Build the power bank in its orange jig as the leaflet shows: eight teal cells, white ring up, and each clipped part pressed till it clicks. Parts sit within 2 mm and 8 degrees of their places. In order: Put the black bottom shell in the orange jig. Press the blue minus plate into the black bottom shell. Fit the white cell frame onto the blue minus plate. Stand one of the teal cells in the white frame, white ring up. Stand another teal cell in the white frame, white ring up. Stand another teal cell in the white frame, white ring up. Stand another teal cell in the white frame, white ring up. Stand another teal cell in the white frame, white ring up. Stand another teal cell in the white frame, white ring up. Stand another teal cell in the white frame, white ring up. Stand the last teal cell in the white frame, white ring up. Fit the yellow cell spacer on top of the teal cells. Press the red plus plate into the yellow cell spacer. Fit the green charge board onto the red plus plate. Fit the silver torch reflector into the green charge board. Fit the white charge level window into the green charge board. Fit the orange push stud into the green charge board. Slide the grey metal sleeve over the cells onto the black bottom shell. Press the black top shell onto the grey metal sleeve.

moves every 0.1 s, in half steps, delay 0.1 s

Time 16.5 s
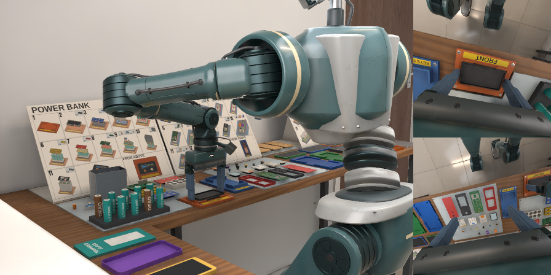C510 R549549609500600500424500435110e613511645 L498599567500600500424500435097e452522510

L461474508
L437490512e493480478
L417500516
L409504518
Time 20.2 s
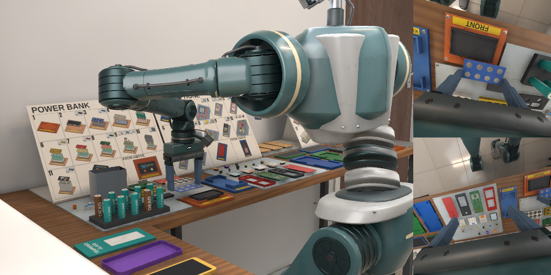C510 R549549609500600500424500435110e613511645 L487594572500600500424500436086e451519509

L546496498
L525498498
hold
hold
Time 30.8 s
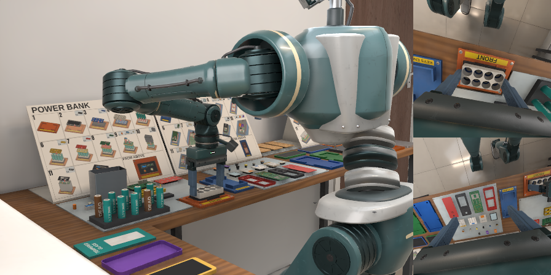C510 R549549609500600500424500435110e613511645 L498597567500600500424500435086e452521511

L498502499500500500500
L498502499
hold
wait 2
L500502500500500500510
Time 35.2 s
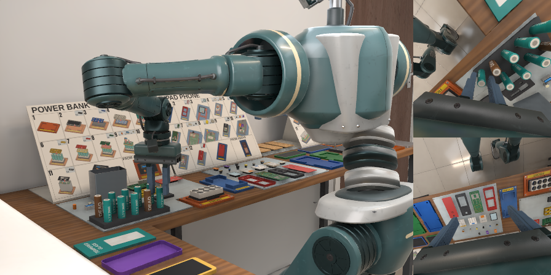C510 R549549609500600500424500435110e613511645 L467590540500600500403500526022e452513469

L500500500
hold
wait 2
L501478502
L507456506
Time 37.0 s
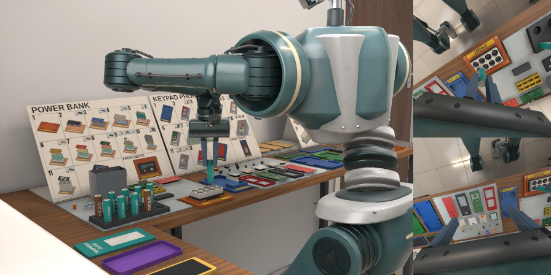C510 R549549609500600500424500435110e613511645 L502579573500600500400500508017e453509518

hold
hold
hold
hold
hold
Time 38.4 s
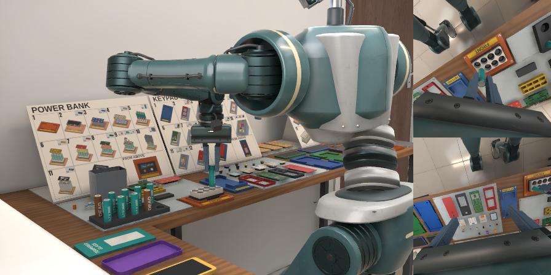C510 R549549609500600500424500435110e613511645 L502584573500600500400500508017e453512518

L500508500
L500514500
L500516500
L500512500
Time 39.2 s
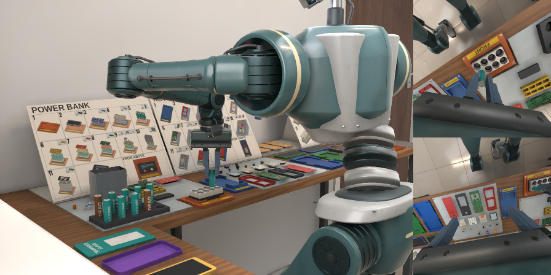C510 R549549609500600500424500435110e613511645 L502587573500600500400500508018e453514518

hold
hold
hold
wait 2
L498476499
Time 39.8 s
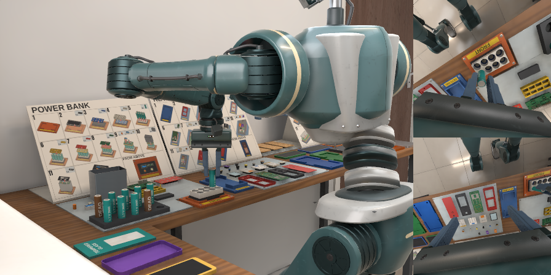C510 R549549609500600500424500435110e613511645 L502587573500600500400500507022e453514518

L491456496500502500500
L470462482500504500500
L446480467500508500500
L425496456500510500500e481488414
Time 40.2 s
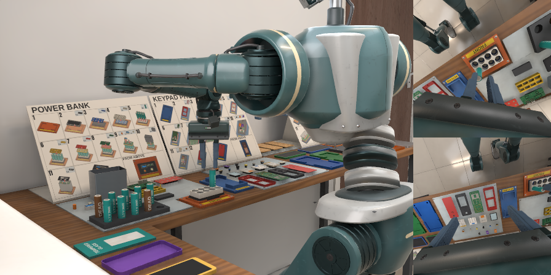C510 R549549609500600500424500435110e613511645 L497580571500600500400500510022e451510510

L412506448500510500503
L407508445500512500500
L405510444498512499504
L408510447498512499500
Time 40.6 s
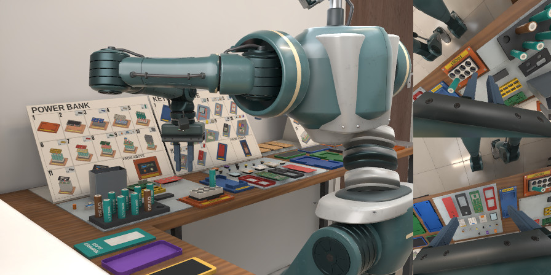C510 R549549609500600500424500435110e613511645 L475581558501600500402500519022e449510488

L418510452500510500500
L437508463499508502500
L459506477499506502500
L480504489
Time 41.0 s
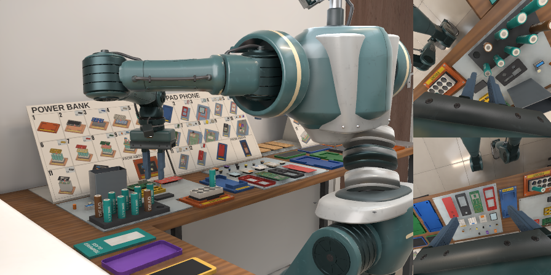C510 R549549609500600500424500435110e613511645 L461583550501600500403501525026e451511476

hold
hold
hold
hold
hold
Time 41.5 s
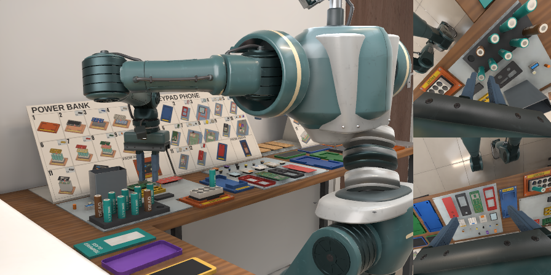C510 R549549609500600500424500435110e613511645 L460583549500600500403500526026e451511475

hold
L499514502e500496508
L501528502
L502530501
L501526498
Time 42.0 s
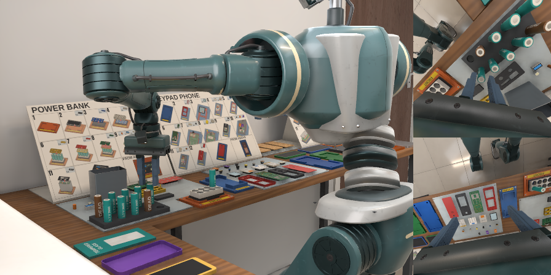C510 R549549609500600500424500435110e613511645 L460588549500600500403500526026e450512477

L498514499
hold
hold
L500500500500500500474
hold
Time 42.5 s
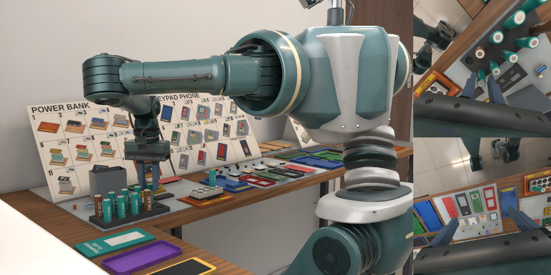C510 R549549609500600500424500435110e613511645 L460590549500600500403500526026e450513477

hold
hold
hold
hold
L502478501
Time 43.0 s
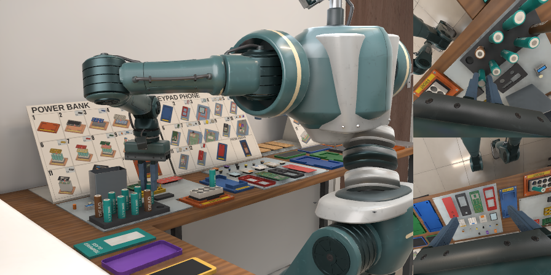C510 R549549609500600500424500435110e613511645 L460590549500600500403500526017e450513477

L510458503
L530458510500496500500
L551468517500494500500
L574480525500492500500
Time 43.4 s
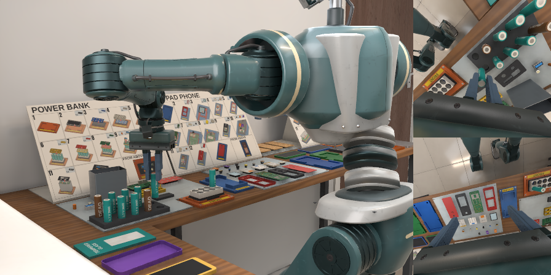C510 R549549609500600500424500435110e613511645 L466581551500600500403500523017e450510479

L591490530500490500500e493494560
L597494532500488500500e495490575
L597494532501488498500
L597496532501490498500
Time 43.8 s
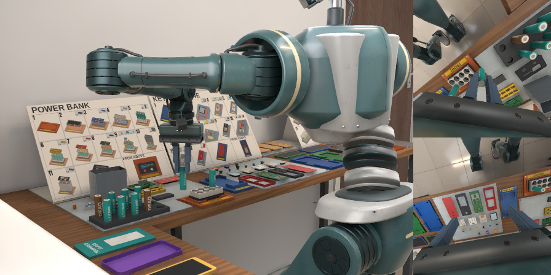C510 R549549609500600500424500435110e613511645 L487579558500600500401500515017e449509495

L593498530501490498500
L574500532501490498500
L552500532500494500500
L529500532e512494549
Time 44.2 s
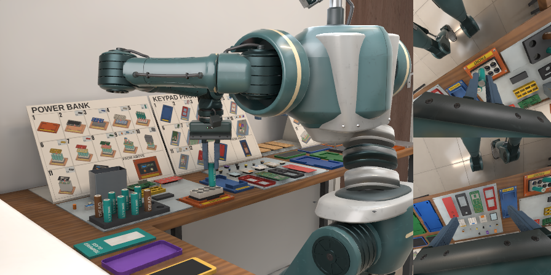C510 R549549609500600500424500435110e613511645 L504579565500600500400500509017e452510512

L513500530501498498500
L503498519
hold
hold
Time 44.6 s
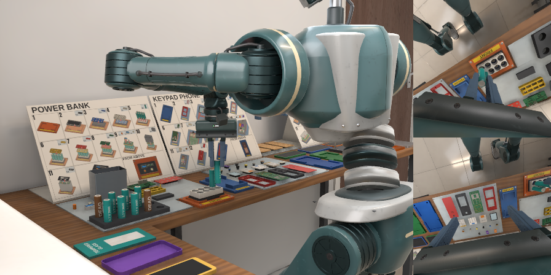C510 R549549609500600500424500435110e613511645 L506579569501600500400501508017e453509517

L500500500
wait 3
L500506500
L498512499
L498514499
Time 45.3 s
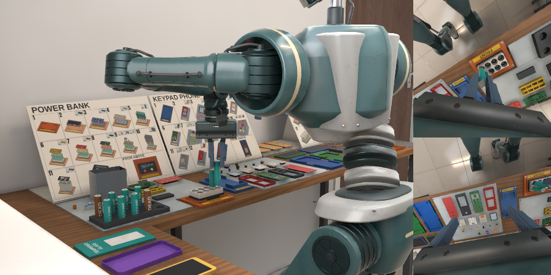C510 R549549609500600500424500435110e613511645 L506580569501600500400501508017e453510517

L500512500
L499512502
L499512502
hold
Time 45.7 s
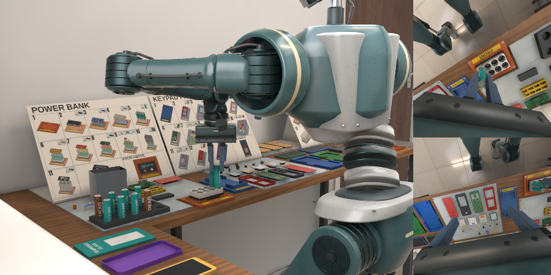C510 R549549609500600500424500435110e613511645 L505583569501600500400501508017e453512517

hold
hold
L500508500
L500516500
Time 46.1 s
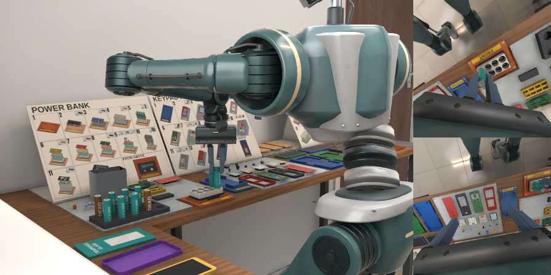C510 R549549609500600500424500435110e613511645 L505585569501600500400501508017e453512517

L500516500
L500512500
hold
hold
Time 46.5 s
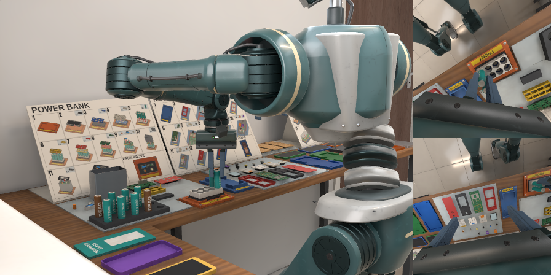C510 R549549609500600500424500435110e613511645 L505587569501600500400501508017e453514517

L500500500500500500510
L500500500500500500505
hold
hold
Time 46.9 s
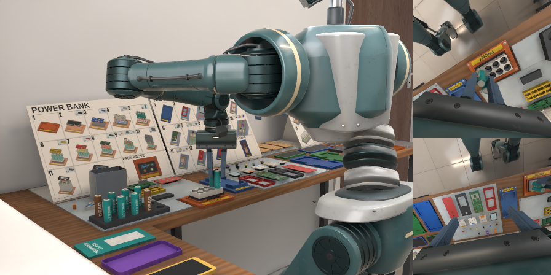C510 R549549609500600500424500435110e613511645 L505587569501600500400501508022e453514517

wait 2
L498478499
L491458496
L471462484500504500500
L447478472500506500500
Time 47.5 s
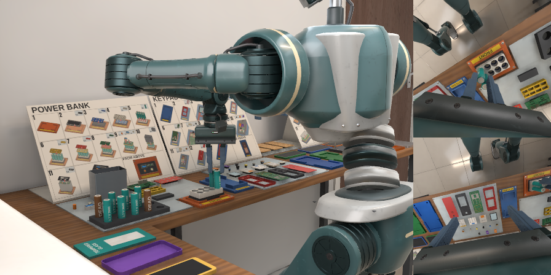C510 R549549609500600500424500435110e613511645 L504581568501600500400501508022e452510513

L423492461500508500500
L411504454498510499503
L405508453499510502500e495496408
L405508453499508502500e500494411
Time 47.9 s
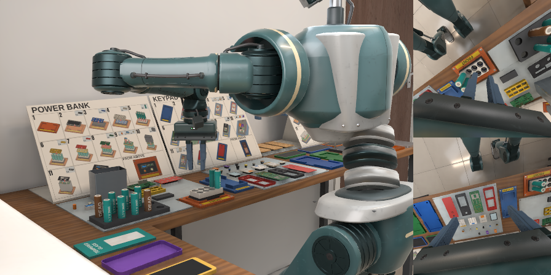C510 R549549609500600500424500435110e613511645 L486580560501600500401501515025e449510493

L405506453500508500500
L405508453500510500500
L411508454499510502500
L420506458499508502500
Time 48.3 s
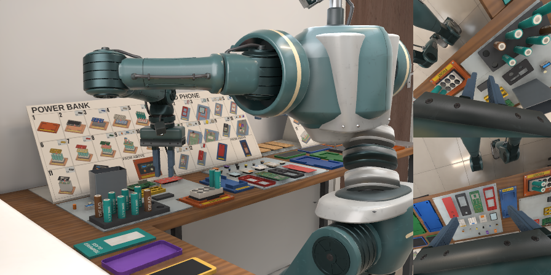C510 R549549609500600500424500435110e613511645 L465582549501600500402501522025e451510475

L438506469499506502500
L458506479500504500500
L480504491
hold
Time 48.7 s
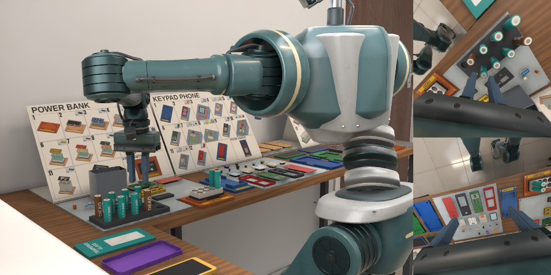C510 R549549609500600500424500435110e613511645 L453583543501600501403501526025e453511469

hold
L500500500
hold
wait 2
L500514500
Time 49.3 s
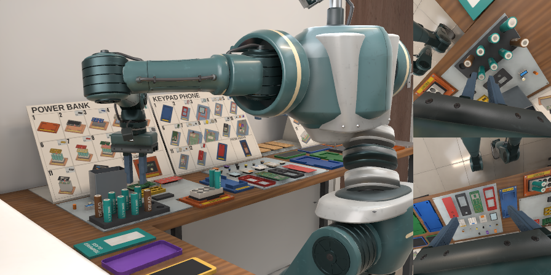C510 R549549609500600500424500435110e613511645 L453583543500600500403500526025e453511469

L500528500
L500532500498500499500
L500526500
L500514500
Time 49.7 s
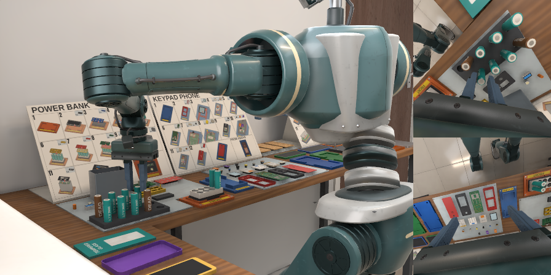C510 R549549609500600500424500435110e613511645 L453589543501600500403501526025e452513470

hold
hold
L500500500500500500475
hold
hold
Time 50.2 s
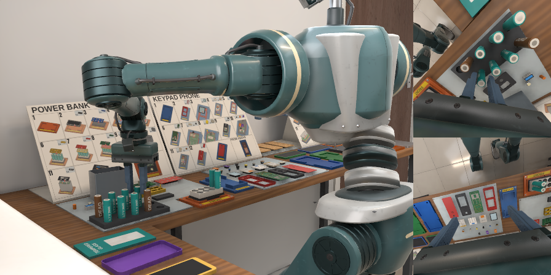C510 R549549609500600500424500435110e613511645 L453590543501600500403501526018e452513470

hold
hold
hold
L502478501
L507456504
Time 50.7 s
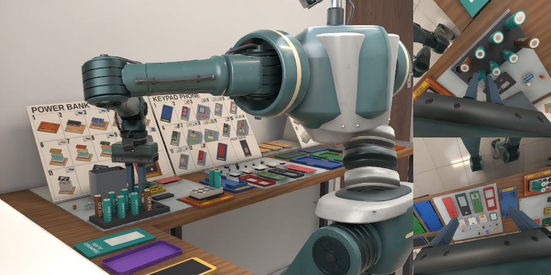C510 R549549609500600500424500435110e613511645 L453588543501600500403501526017e452513470

Re501500498 L529458514500498500500e498482508
L556470525500494500500e493486525
L575482536500490500500e490490547
L590492544500490500500
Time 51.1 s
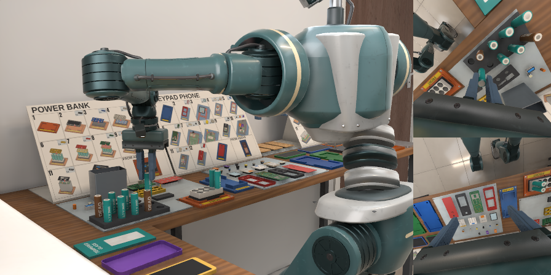C510 R549550609500600500424500435110e613511645 L464581548500600500402500521017e451510475

L595494547500490500500
L596494546500488500500
L594496545501488498500
L589496546501490498500e503494592
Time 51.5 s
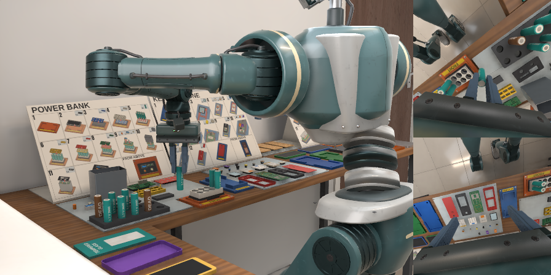C510 R549549609500600500424500435110e612511645 L485579558500600500401500513017e449510494

L576498542501492498500
L556498539502494501500
L530500537
L512500534
